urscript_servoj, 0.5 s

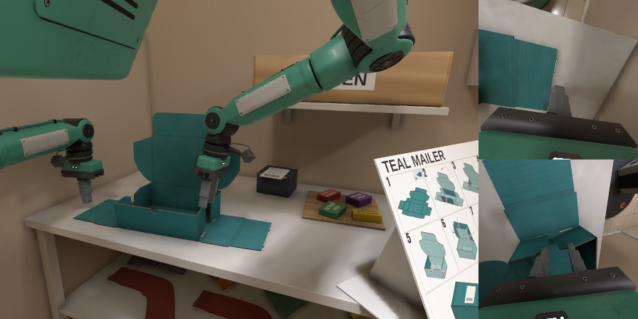R joints 70 35 -107 92 82 -56 -13, 527 -140 79, -9 18 -98, -94 31 14, 37. L joints 30 10 -19 66 19 -92 -4, 645 236 30, -1 -3 -100, 28 96 -3, 0. Torso joints 818. Base. Camera -162 -215 377, 97 -1 -26, -1 -100 2
servoj([1.2270, 0.6125, -1.8756, 1.6088, 1.4269, -0.9773, -0.2184]) # right
rq_move(170) # right
servoj([0.5202, 0.1790, -0.3249, 1.1491, 0.3398, -1.6064, -0.0632]) # left
rq_move(255) # left
set_torso([0.818])
set_base([0.000, 0.000, 0.0000])

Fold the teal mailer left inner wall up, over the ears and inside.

servoj([1.2080, 0.6006, -1.8862, 1.5811, 1.4117, -0.9621, -0.2253]) # right
rq_move(163) # right
servoj([0.5257, 0.1679, -0.3312, 1.0812, 0.3327, -1.5480, -0.0741]) # left
set_torso([0.817])
set_base([0.000, 0.000, 0.0002])
